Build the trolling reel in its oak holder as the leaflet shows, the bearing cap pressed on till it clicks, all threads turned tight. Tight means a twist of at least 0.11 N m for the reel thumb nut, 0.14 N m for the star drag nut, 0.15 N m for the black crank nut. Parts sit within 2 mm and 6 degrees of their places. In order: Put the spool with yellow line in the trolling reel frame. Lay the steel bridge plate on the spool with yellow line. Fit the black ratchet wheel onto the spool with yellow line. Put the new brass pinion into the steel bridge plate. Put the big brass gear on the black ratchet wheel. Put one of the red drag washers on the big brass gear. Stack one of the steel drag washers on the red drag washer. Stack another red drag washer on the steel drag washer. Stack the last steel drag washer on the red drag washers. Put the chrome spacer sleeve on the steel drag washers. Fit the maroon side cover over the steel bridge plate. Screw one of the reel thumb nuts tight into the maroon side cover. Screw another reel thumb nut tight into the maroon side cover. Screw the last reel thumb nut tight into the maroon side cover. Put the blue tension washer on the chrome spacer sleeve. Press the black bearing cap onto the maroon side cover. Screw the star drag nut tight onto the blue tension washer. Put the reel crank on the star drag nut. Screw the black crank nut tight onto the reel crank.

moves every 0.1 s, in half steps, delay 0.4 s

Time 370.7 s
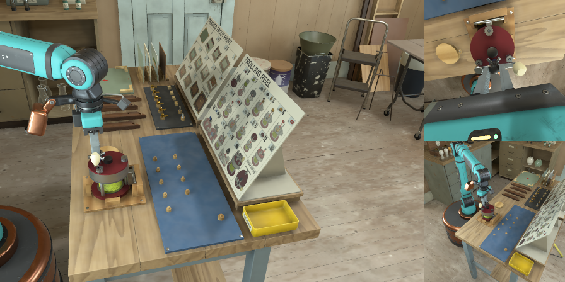C533 R427649465500600500532500405022

R497498500501500499505
hold
hold
R497486500
R497468500
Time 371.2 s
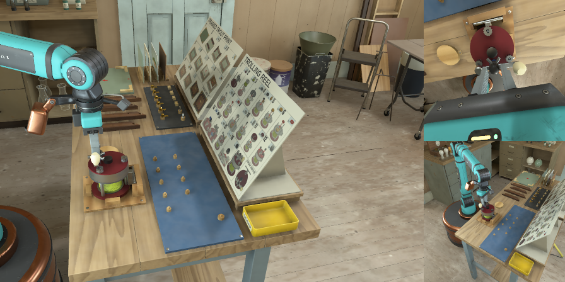C533 R427649465500600500529500404032

R497442500
R497416500
R497410500
R497420500
R497444500
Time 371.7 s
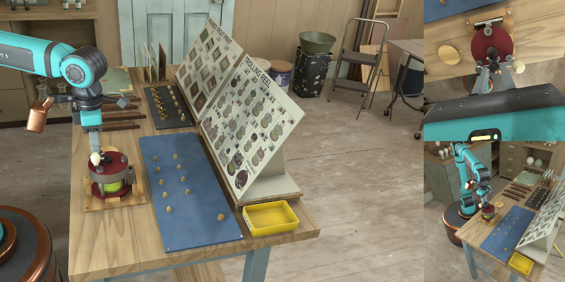C533 R427646465500600500529500404027

hold
hold
hold
hold
hold
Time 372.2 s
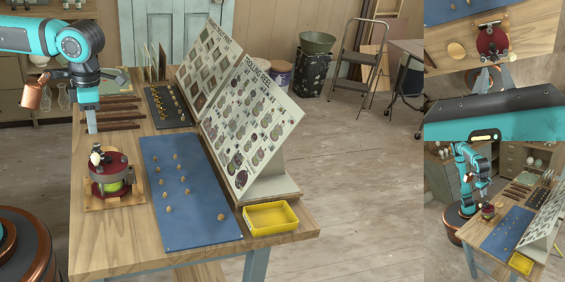C533 R427631465500600500529500404027

hold
hold
hold
hold
hold
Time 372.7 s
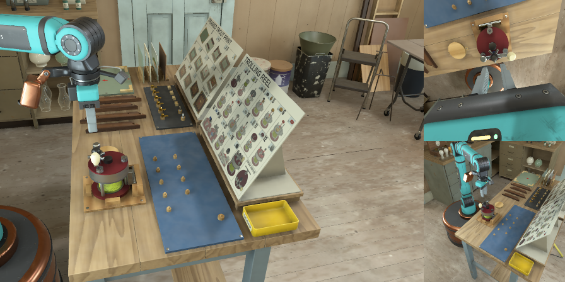C533 R427630465500600500529500404027

hold
hold
hold
hold
hold
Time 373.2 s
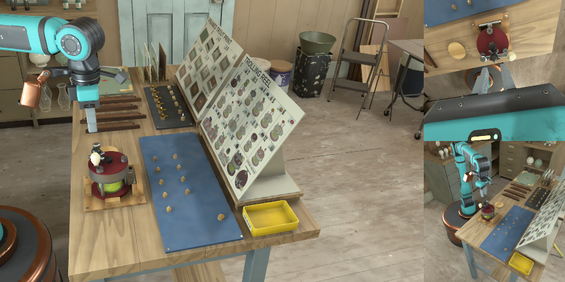C533 R427630465500600500529500404027

done
